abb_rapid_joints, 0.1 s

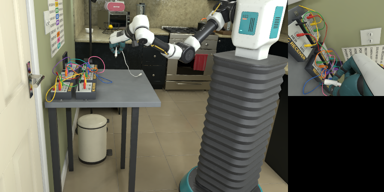R joints 44 10 71 -44 -91 11, 542 -463 1081, -35 -52 -78, 77 -63 8, 1, tips 15 35 124, 16 58 126, 7 45 63, -10 43 56, -22 42 50. Torso joints 415. Base. Camera 1372 625 1338, -65 -68 -34, -73 68 6
MoveAbsJ [43.6,10.4,71.5,-43.6,-91.5,11.0], vmax, fine, tool0;
g_MoveTo 0.8;
Set_thumb [15.1,35.5,124.3];
Set_index [15.8,57.9,125.7];
Set_middle [6.9,44.8,62.8];
Set_ring [-9.9,43.2,55.8];
Set_little [-22.1,41.5,50.4];
Set_torso [415.4];
Set_base [0.0,0.0,0.0];

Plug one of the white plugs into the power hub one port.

MoveAbsJ [43.5,10.4,71.7,-43.6,-91.6,10.9], vmax, fine, tool0;
g_MoveTo 0.0;
Set_thumb [16.0,45.3,121.2];
Set_index [17.8,47.5,121.7];
Set_ring [-10.0,43.3,55.7];
Set_little [-21.6,41.5,50.8];
Set_base [-0.1,0.0,0.0];
